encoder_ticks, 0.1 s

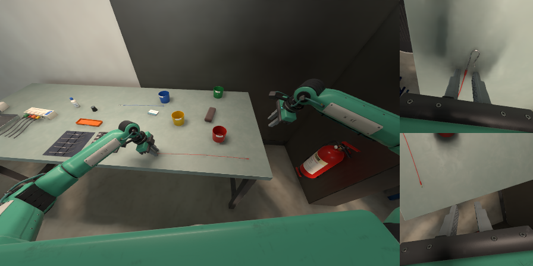R joints 66 71 -65 110 -101 76 140, 579 -396 1063, 30 12 -95, 93 -24 27, 30. L joints 42 43 -53 95 -106 80 126, 572 207 875, -2 -36 -93, 100 -5 0, 22. Torso joints 725. Base. Camera 132 -8 1514, 66 -5 -75, -8 -100 0
2801,2861,1308,3297,898,2916,3638,30,2523,2535,1441,3132,837,2953,3487,22,725,0,0,2048

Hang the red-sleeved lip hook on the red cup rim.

2802,2860,1308,3296,898,2917,3638,30,2522,2533,1439,3130,836,2951,3486,22,725,0,0,2048
